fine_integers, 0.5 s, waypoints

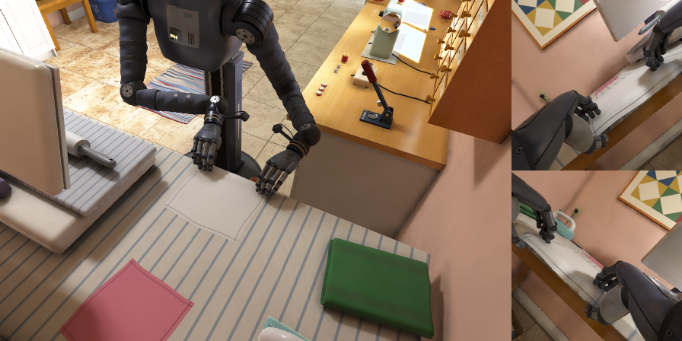R 380 244 -2, 60 22 -77, 72 26 64, 41, tips 15 19 124, 21 75 125, 4 75 125, -12 75 122, -27 77 109. L 381 434 -2, 63 -13 -77, -75 16 -64, 40, tips 15 -20 125, 21 -74 126, 4 -75 125, -13 -75 122, -28 -77 109. Camera 956 652 723, -63 -27 -73, -44 90 4
38014,24385,-235,15107,21563,7836,4064,1531,1921,12414,2104,7471,12515,391,7499,12530,-1246,7475,12178,-2749,7728,10925,38089,43362,-177,-16417,20286,-7337,4003,1475,-1957,12451,2095,-7437,12562,392,-7483,12527,-1251,-7519,12191,-2770,-7710,10922

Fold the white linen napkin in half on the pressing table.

38337,24506,73,15093,21545,7849,2354,1533,3202,12205,2102,6788,12416,393,7065,12428,-1244,6821,12176,-2749,7105,10924,38360,43392,162,-16407,20281,-7338,2718,1589,-3017,12252,2092,-6784,12461,395,-7132,12425,-1248,-6748,12190,-2776,-6944,10923
